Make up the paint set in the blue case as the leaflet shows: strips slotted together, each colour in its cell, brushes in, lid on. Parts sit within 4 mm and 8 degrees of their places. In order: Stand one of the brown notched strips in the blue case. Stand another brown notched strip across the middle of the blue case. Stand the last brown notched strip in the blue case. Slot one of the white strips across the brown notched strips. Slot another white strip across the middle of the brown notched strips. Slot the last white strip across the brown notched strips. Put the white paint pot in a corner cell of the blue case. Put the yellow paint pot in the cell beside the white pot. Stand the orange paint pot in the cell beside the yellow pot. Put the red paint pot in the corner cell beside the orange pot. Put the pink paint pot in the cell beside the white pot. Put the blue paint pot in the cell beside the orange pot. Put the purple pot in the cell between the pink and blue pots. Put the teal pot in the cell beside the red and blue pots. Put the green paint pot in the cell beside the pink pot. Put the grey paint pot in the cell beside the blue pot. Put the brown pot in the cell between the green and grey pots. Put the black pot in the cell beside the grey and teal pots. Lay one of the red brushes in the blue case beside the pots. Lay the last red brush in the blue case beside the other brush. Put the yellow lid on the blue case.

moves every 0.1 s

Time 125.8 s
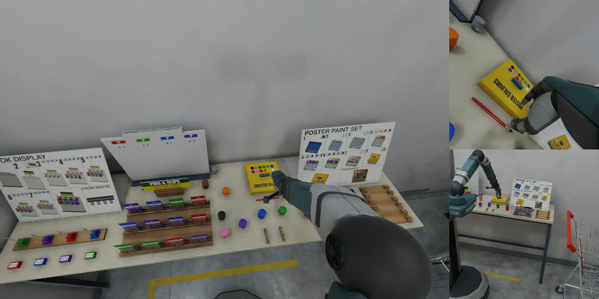C551 R554680344517599501492501600022t515521624i515573625m506543574e544560260 E583552

R444500502500491501500
R444500503500491501500
R444500503500491501500
R444500502500491501500
R444500502500491501500
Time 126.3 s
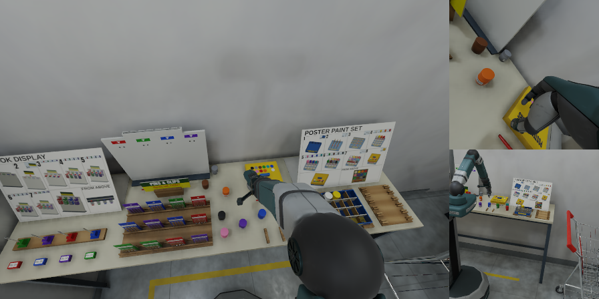C551 R526681346515599503476500597022t515521624i515573625m506543574e532560261 E583552

R444500502500491501500
R447500502500491501500
R452500501500492501500
R463500501500494501500
R474500501500496500500
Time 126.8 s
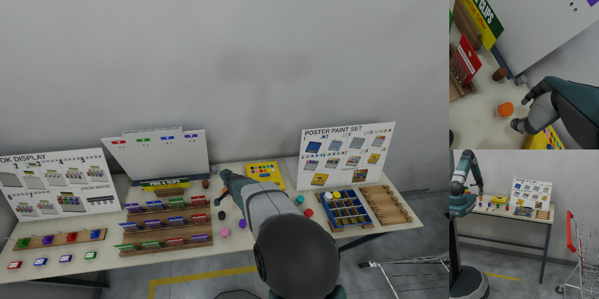C551 R503681347514599505463500593022t515521624i515573625m506543574e521562261 E583552

R486500500
hold
hold
R499500499
R499500499500500500500
hold
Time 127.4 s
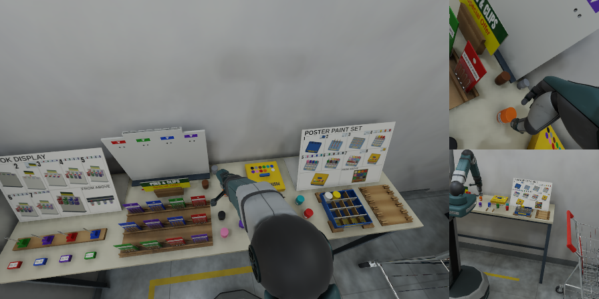C551 R501681347514599505462500593022t515521624i515573625m506543574e520562261 E583552

hold
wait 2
R500506500t500498500i500501500
R500512500
R500517499
R500517499
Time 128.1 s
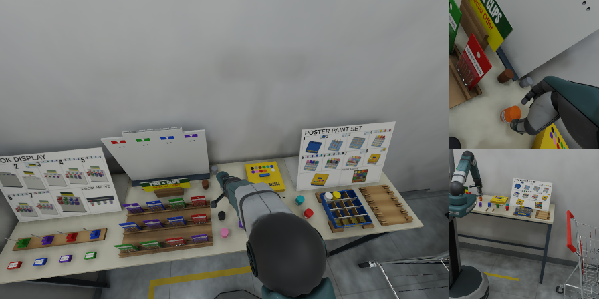C551 R501686347514599505462501593024t515520624i515574626m506543574e519565263 E583552

R500515499
R500510500
R500506500
hold
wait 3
Rt500506500i500494500
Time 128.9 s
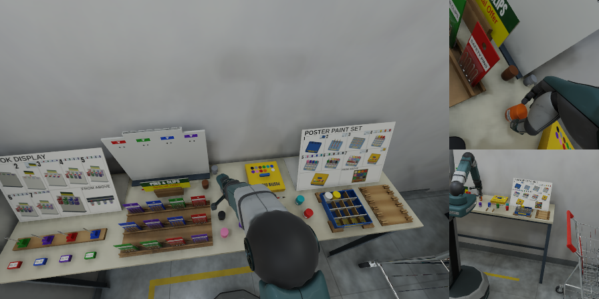C551 R501690347514599505462500593024t515520624i515574626m506543574e519568265 E583552

hold
Ri500494500
Rt500504500i500494500
Rt500502499i500496499
Rt501507498i501492498m500500499
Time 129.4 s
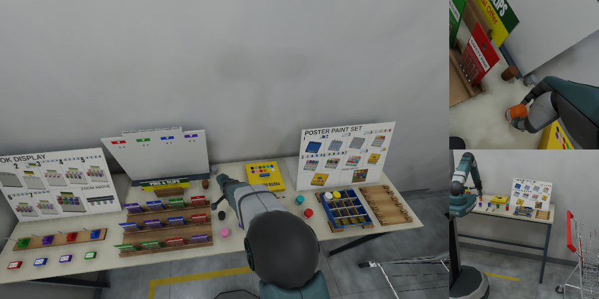C551 R501690347513599505462500593016t515524624i515568626m506543574e519568265 E583552

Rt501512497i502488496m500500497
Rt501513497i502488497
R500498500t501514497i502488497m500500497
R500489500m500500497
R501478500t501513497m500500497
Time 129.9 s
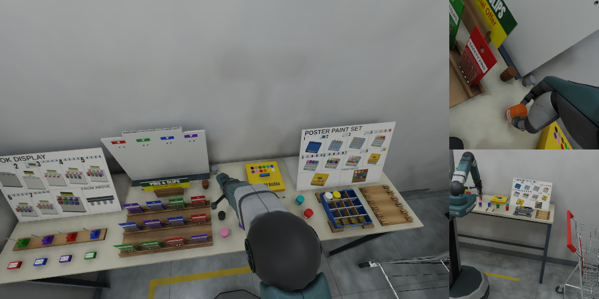C551 R501687347513599505462500593015t515526624i516567625m506543569e519567264 E583552

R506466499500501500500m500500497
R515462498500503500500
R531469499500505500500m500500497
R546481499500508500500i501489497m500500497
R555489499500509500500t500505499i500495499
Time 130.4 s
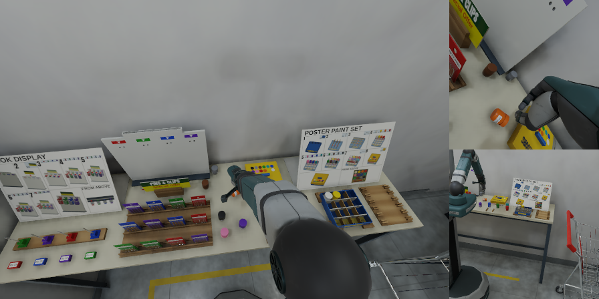C551 R515673347514599505470500596000t516538621i517554622m506543564e525557258 E583552

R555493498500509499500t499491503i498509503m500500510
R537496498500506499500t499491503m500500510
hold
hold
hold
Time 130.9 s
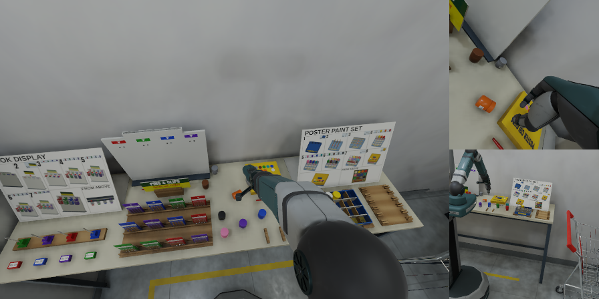C551 R527671346515599504477500597009t515530624i515564625m506543574e532554256 E583552

R500500500500500500500
R500499500500501501500t500492500i500508500
R499498500499503502500t500487500i500513500
R500497500497506504500t500489500
R500498500495510507500
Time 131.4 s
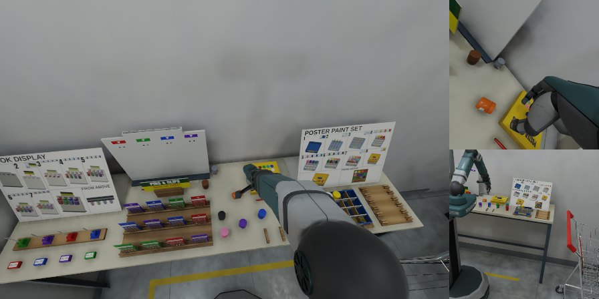C551 R526671346511599500483502599027t515518624i515576625m506543574e531554256 E583552

R500500501494513509500
R500501501494514509500
R500500501494515509500
R500501501494515509500
R500501501493515509500
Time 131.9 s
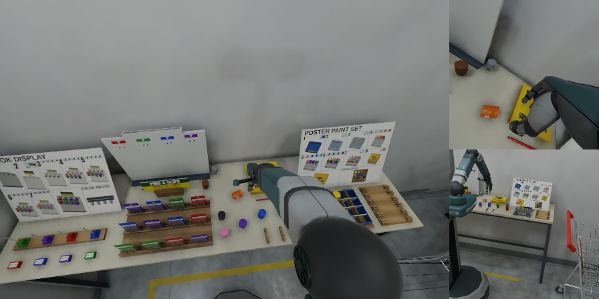C551 R526671346493599489508512599028t515517624i515577625m506543574e532556258 E583552

R500502500493516508500
R500502500494516508500
R499502500494516508500
R499502500494516507500
R500502501494516507500
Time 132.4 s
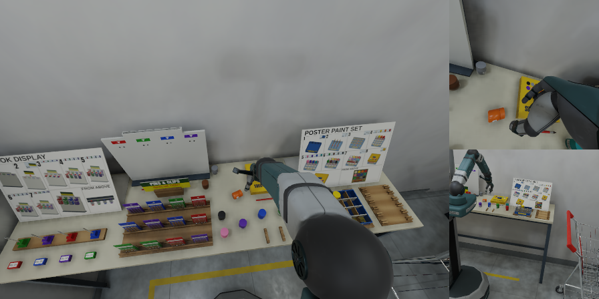C551 R525672346475595482533526591028t515517624i515577625m506543574e533558260 E583552

R500503500494516507500
R500503500494517506500
R500502500493517506500
R500502500493517506500
R500503499494516505500
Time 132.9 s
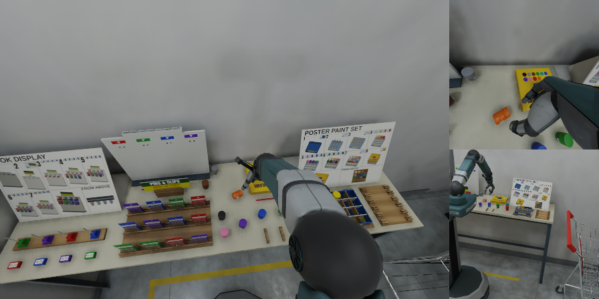C551 R524673346459589482555540573028t515517624i515577625m506543574e533561262 E583552

R500503499494517505500
R499502499494517505500
R499503499494517504500
R499503500494517504500
R499503499493517503500
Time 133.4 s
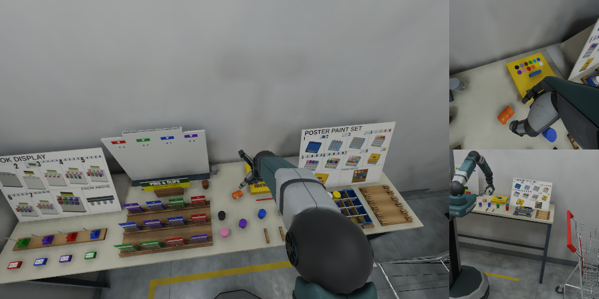C551 R523675346447584487570552549028t515517624i515577625m506543574e533564264 E583552

R499502499494517503500
R499503499494517503500
R499503499494518502500
R499503499493518502500
R498502499494518501500
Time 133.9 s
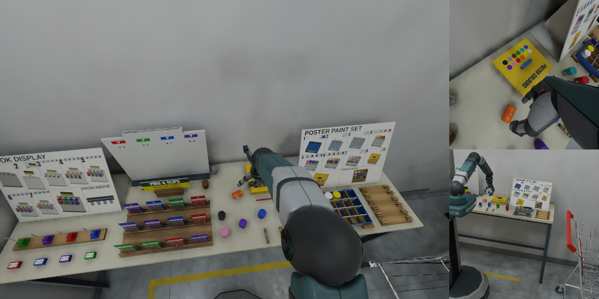C551 R522676346441580496579559518028t515517624i515577625m506543574e532567265 E583552

R498502499494517501500
R498502499494517501500
R498503499494518500500
R498503499494518500500
R498503498493518499500
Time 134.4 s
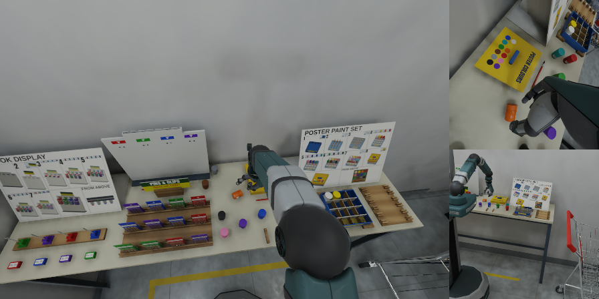C551 R521677346441580507579560487028t515517624i515577625m506543574e531570267 E583552

R498502498493517499500
R498502499494517498500
R498502499494518498500
R497502499494518497500
R497502499494517497500
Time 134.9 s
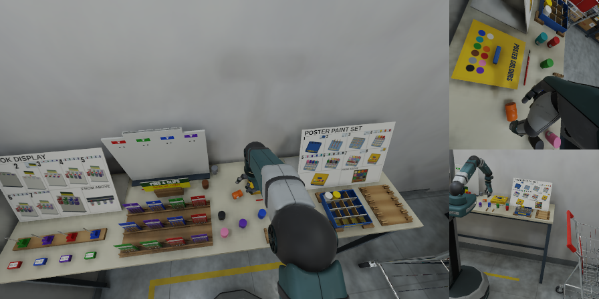C551 R520679346447583516572554456028t515517624i515577625m506543574e530575270 E583552

R497503499494517497500
R497502499494517496500
R497502499494517496500
R497502500494517495500
R497503499494517495500
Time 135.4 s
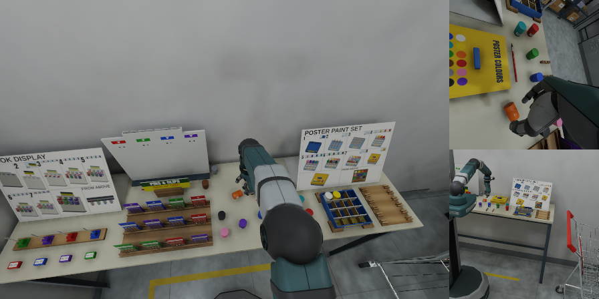C551 R519680346459589521557543430028t515517624i515577625m506543574e527581272 E583552

R497502499494517494500
R497502499495516494500
R497502500496514495500
R498501500497510496500
R499501500497506497500
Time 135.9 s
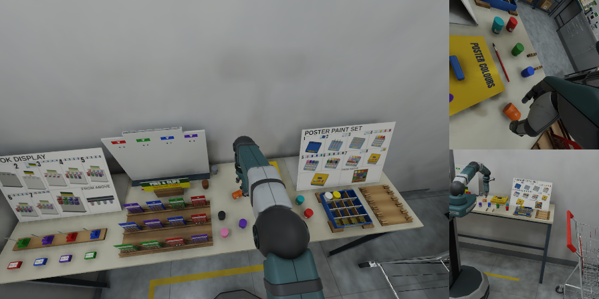C551 R518681346473594522542532415028t515517624i515577625m506543574e525588274 E583552

R500500500499503499500
hold
R500499500500500500500
hold
hold
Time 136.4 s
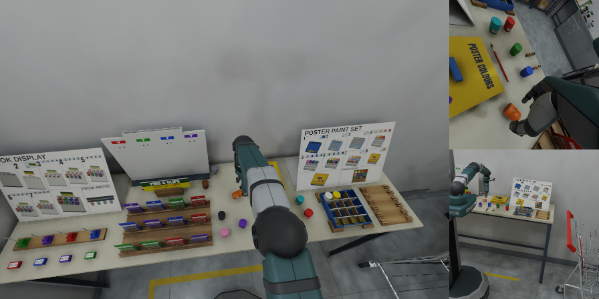C551 R518681346474594522541531414028t515517624i515577625m506543574e525590275 E583552

R500507500500499500500
R500514500500498501500
R500520500
R500522500500499501500
R500518500
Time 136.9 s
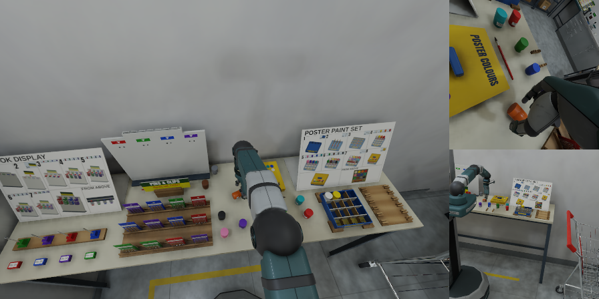C551 R518690346472594521543531415028t515517624i515577625m506543574e525595276 E583552

R500513499
R500510499
R500509499
R500505500
hold
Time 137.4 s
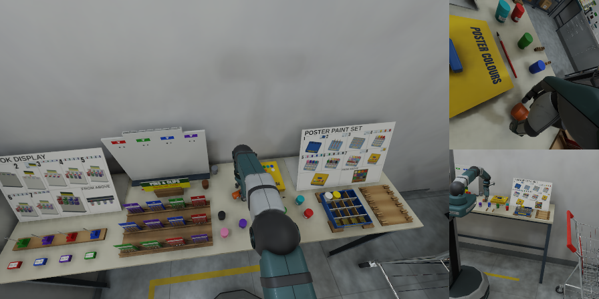C551 R518694346472594521543532415028t515517624i515577625m506543574e525599276 E583552

hold
R500500500500500500500
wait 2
Rt500506500i500494500
Rt500512500i500488500
Rt500508500i500491500
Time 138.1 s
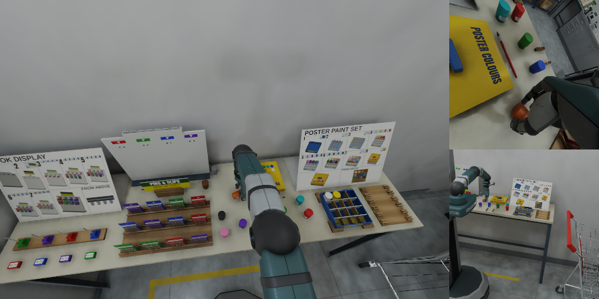C551 R518694346472594521543532415020t515522624i515571626m506543574e525599276 E583552

Rt501505499i501495499
Rt501510497i501490497m500500497
Rt501517495i502484495
R500498500m500500497
R500489500t501516496i502484495m500500497
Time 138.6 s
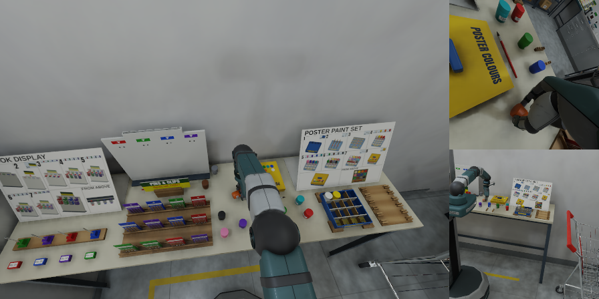C551 R518694346472594521543532415012t515528623i515566625m507543571e525599276 E583552

R500478499m500500497
R502464498502500500500m500500497
R506458495503499501500m500500497
R516467489509497503500
R526483481514496504500m500500497
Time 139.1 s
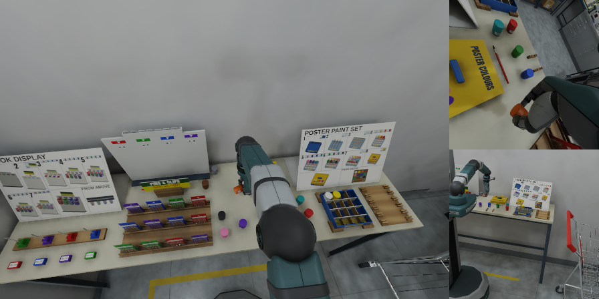C551 R521678344470592527543538418012t515528624i515566625m507544566e527580272 E583552

R531494476517495503500
R531499475518495502500
R530502476518495501500m500501498
R530502476518495500500
R530502476518495499500
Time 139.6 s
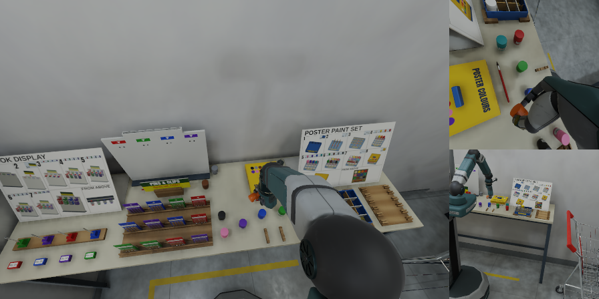C551 R536677333464578551548563439012t515528624i515566625m507544563e536556258 E583552

R530503476518495498500
R531503477517495496500
R531503479517496495500
R531503480517496494500
R531503481517496492500
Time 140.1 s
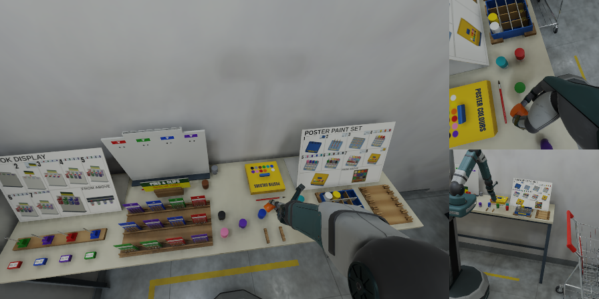C551 R551678322464562570558574465012t515528624i515566625m507545563e543549250 E583552

R531502482517496491500
R530502483516497490500
R530503484516498489500
R529503485515498488500
R529503486514498487500
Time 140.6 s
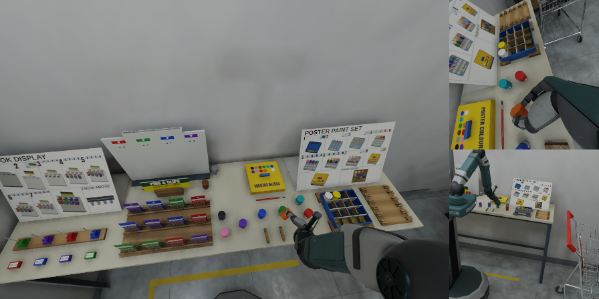C551 R566679314469546583573568489012t515528624i515566625m507545563e552551251 E583552

R528502487514499486500
R528503488514500486500
R527503489513500485500
R527502490512500485500
R527502490511501485500
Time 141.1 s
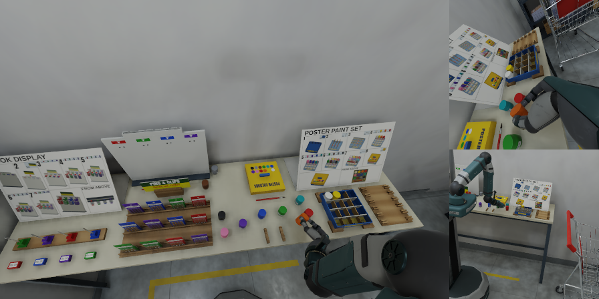C551 R580679309478534592588547504012t515528624i515566625m507545563e563562256 E583552

R526502489511502484500
R526503490511502484500
R526503490510503483500
R525502490509503483500
R523502490508503484500
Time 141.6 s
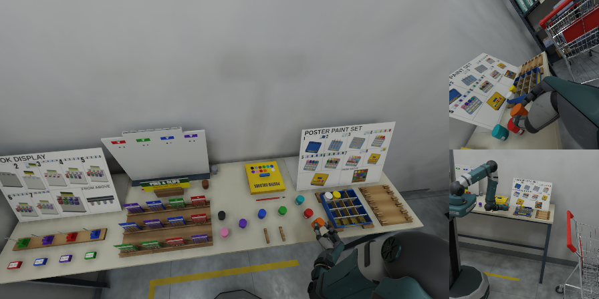C551 R593680304489523597598519507012t515528624i515566625m507545563e575578259 E583552

R521502492507503486500
R517502494506503489500
R512501495504502492500
R506500497502501496500
hold
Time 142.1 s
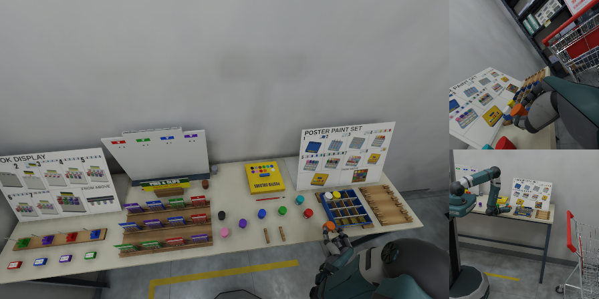C551 R600681301497516599600500503012t515528624i515566625m507545563e581588259 E583552

hold
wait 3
R501500500
hold
hold
hold
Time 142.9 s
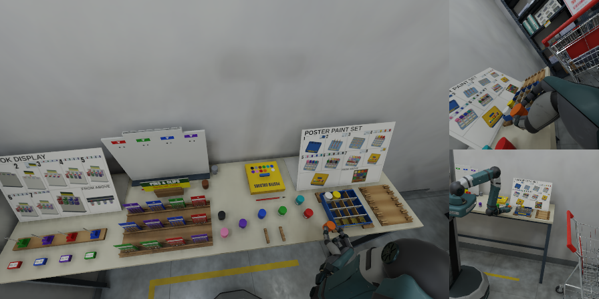C551 R601681301497516599600501503012t515528624i515566625m507545563e581588259 E583552

R500506500
R501514500
R501519500500500500500
R501520499
R501516499
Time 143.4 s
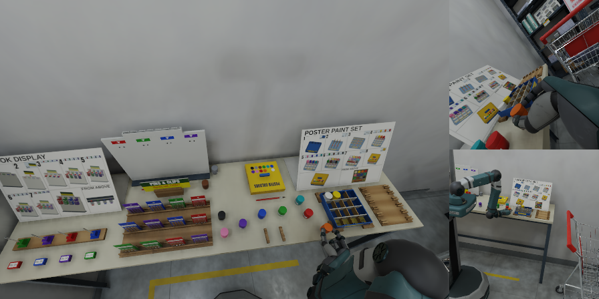C551 R601688301497516599600501503012t515528624i515566625m507545563e582595260 E583552

R500511499
R500508500500500501500
R500507500
R501504500
hold
